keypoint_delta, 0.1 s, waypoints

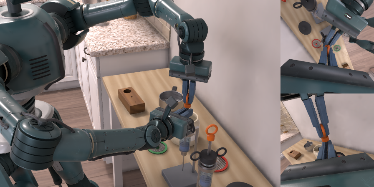R 140 568 860, 61 14 78, 79 0 -61, 7. L 141 521 862, 1 100 0, -92 1 38, 6. Base. Camera 847, 0 51 86, 100 0 0

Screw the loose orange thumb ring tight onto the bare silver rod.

R501500499505501497495501505 L500500500513501508484501492 B500500500
